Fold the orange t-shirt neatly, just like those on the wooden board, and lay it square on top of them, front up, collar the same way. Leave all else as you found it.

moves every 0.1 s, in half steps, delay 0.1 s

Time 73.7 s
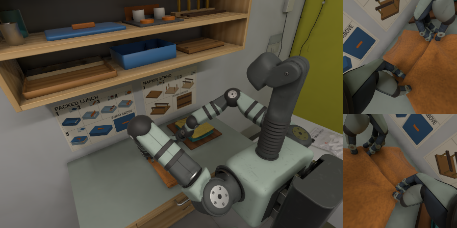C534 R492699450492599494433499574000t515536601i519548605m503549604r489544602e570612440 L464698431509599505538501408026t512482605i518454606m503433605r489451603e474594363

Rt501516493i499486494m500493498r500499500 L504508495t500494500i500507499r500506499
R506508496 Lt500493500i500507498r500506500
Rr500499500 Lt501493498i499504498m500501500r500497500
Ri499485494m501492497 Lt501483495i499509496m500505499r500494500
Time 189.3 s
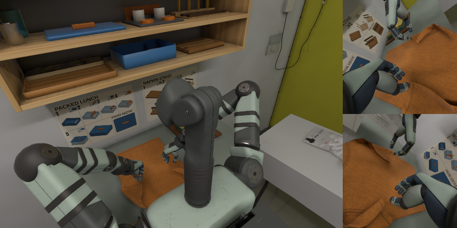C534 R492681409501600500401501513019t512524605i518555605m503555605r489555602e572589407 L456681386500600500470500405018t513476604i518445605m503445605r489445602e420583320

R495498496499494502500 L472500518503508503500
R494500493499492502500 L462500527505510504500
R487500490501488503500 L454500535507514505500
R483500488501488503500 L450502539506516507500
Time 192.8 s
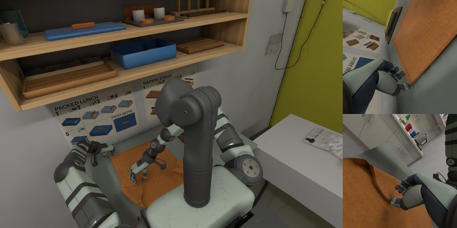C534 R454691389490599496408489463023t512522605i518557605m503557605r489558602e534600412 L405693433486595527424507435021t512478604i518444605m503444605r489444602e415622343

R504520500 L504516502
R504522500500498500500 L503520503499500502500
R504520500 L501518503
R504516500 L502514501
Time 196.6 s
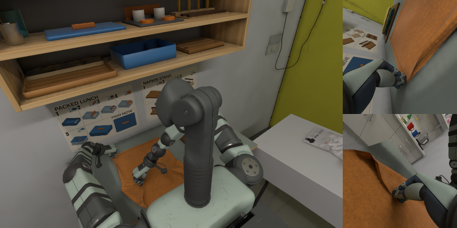C534 R454698390490599496408489462000t512537605i518541605m504541607r489538602e532605413 L407699436486595527424507435000t511461604i518458605m503462605r489462602e417629347

Ri498487494m501490494
Rm502491495
Rt504515492m501497499
hold
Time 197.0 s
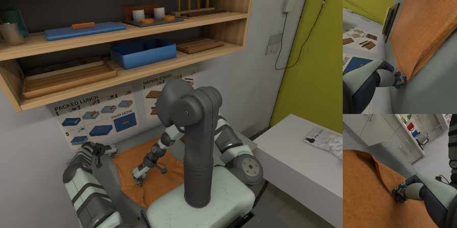C534 R454698389490599496408489462000t511550601i520540605m504534603r489538602e532605413 L407699436486595527424507435000t510461605i517459605m503462605r489462602e417629347

R501498498 Lm502507496
R499492497500502500500
R498484495500504500500
R500474491501506498500 L500504496
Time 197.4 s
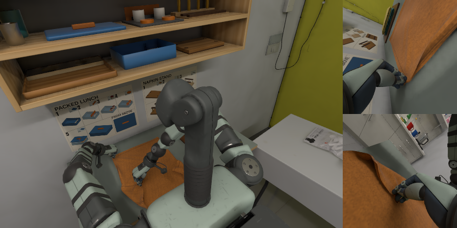C534 R454697389490599496408489463000t512550601i520540605m504534603r489538602e532605413 L407699436486595527424507435000t510459604i517459605m502461605r489462602e417629347

R499466488501506498500 L500502496
R497466486500508500500
R497466486499510502500 L502500496
R498466484499512502500 L501496498
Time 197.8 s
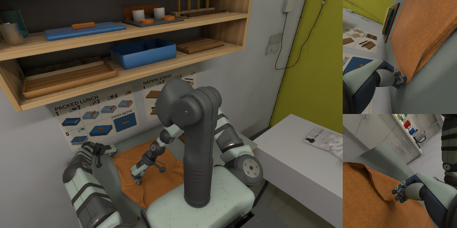C534 R453690387490599496406490468000t512550601i520540605m504534603r489538602e533600411 L407699436486595527424507435000t510459604i517460605m502461605r489462602e417629347

R498468484499512502500t501487503i498501500m499508502r500504500 L503494499499500502500
R497468481501512503500t500487505i499502500e504484491 L507492499498500504500
R499468478501512503500i499501499 L508488501498500505500
R499470478499512502500t500491504i500500499m499508503 L510486502495500507500
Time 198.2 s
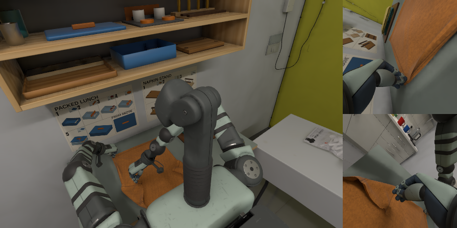C534 R452682383488599497403488477000t512547602i519541605m504534601r489541602e534595408 L408698436484595525424505435000t510459604i517460605m502461605r489462602e418627347

R499472478499512502500t499489503i501501500 L512484503495500507500
R499478482499510502500m499508503 L512488503
R501486487500506500500i501501501 L507490503498500504500
R501492494t499492502i500499500m499506503
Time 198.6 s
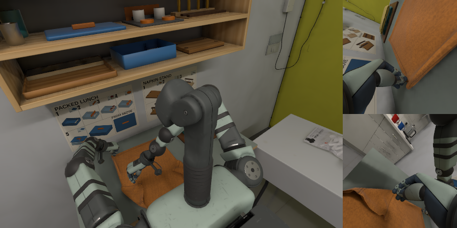C534 R452677379487599498402486485000t512548601i520542604m504535601r489542602e534590405 L409695437481595523424500435000t510459604i517460605m502461605r489462602e420624349

hold
R501500498t498492502i500499500 Lt502502500i501499500m501499500r500499500
Ri501500500 Lt502504501i501498501m501497500r500496500
Rt498493502i501500501m498506504
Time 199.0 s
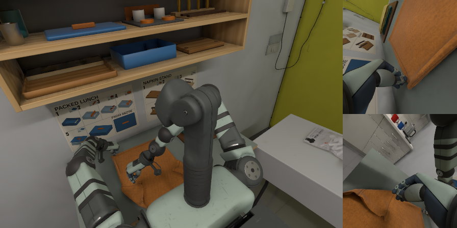C534 R451677379487599498402487485000t512547600i520541604m504535600r489542602e534589404 L409695438480595522424499435000t510460604i518460605m502460605r489461602e421624349

Lt501503500
Rt497493502
Rt497491503i500501500m499507504
Lt501501500
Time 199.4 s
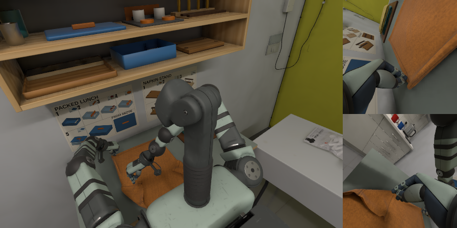C534 R451677379487599498402487485000t512546600i521541605m504535601r489542602e534589404 L409695438480595522424499435000t511461604i518458605m503458605r489458602e421624349

Rt497492503 Lt501500499
Ri501500500 Li501500500
Rt496493503i501501500 Lt500500499m499500500
Lt500499499i501501500
Rt496492503
Rt496491503i501502500
Ri501502500 Lt500500499
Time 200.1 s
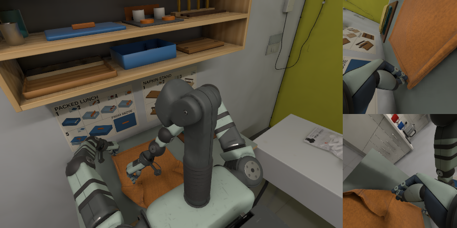C534 R451677379487599498402487485000t512545601i522541605m504535601r489542602e534589404 L409695438480595522424499435000t511461602i520459605m502459605r489458602e421624349

Rt495491503i501502500 Lt500500499
Ri501502499
Lt500499500i500499500
Rt495491503 Lt500499500
Rt495494502i501501500m498506503
